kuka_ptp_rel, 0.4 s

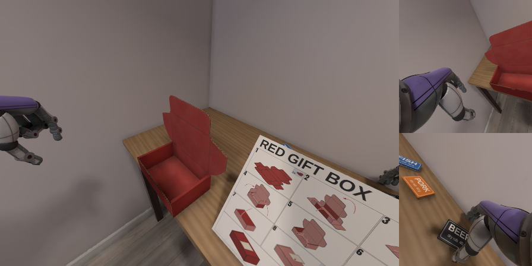R joints 125 79 -116 72 87 -36 18, 529 -581 47, 0 0 -100, 94 -33 0, 83, tips 15 -2 124, 21 95 125, 4 96 125, -12 97 122. L joints 80 110 -26 141 83 -68 55, 382 337 284, 14 2 -99, -97 -18 -14, 30, tips 15 -16 125, 15 -78 126, 6 -43 74, -10 -40 66. Torso joints 393. Base. Head 6 34. Camera 186 9 471, 82 8 -56, 10 -100 0

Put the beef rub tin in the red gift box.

R: PTP_REL {A1 -3.46, A2 -1.35, A3 -0.41, A4 -1.51, A5 0.87, A6 3.63, A7 0.36}
R: GRIP(51.8)
R: SET_thumb({thumb_x 0.1, thumb_y 11.2, thumb_z 0.1})
R: SET_index({index_x 0.0, index_y -9.9, index_z 0.0})
R: SET_middle({middle_x 0.0, middle_y -11.3, middle_z 0.0})
R: SET_ring({ring_x 0.0, ring_y -12.1, ring_z 0.0})
L: PTP_REL {A1 0.13, A2 0.15, A3 -0.16, A4 0.03, A5 0.06, A6 0.13, A7 -0.05}
L: GRIP(29.9)
